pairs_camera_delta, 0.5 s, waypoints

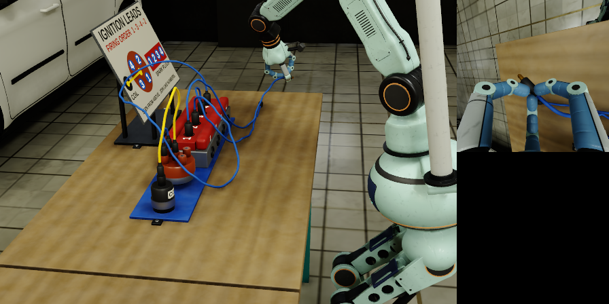R 196 -255 2085, 35 67 65, -64 68 -35, 9, tips 0 -14 130, 11 4 132, -10 5 132. Base. Camera 770, -3 -91 -42

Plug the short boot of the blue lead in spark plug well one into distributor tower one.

position x=-59 y=-14 z=-114 rotation rx=-6.9 ry=+7.1 rz=+13.6 grip=-9 thumb thumb_x=+0 thumb_y=+7 thumb_z=-3 index index_x=-14 index_y=-6 index_z=-10 middle middle_x=+14 middle_y=-7 middle_z=-10 | base forward=+0 left=+0 turn_left=+0.0
